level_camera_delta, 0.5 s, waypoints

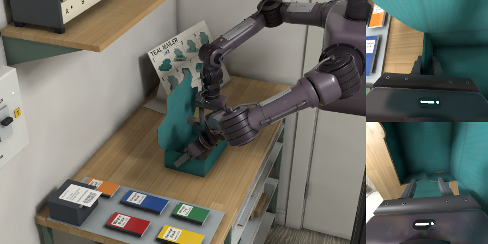R 94 1123 1801, 0 100 -1, -91 0 42, 58. L -21 1160 1605, -67 74 11, 41 25 88, 25. Base. Camera 1199, 0 53 85, 100 1 0

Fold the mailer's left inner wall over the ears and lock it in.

R501510501501500500499 L497515494497500500515 B500500500
